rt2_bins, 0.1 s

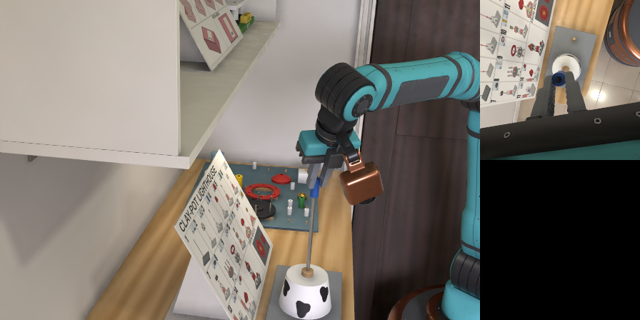R 314 626 1080, 29 -23 -93, -64 -76 -1, 16. Camera -151 1630 1557, 51 -78 -37, -83 -56 3

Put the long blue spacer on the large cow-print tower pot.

0 128 127 121 128 128 128 255
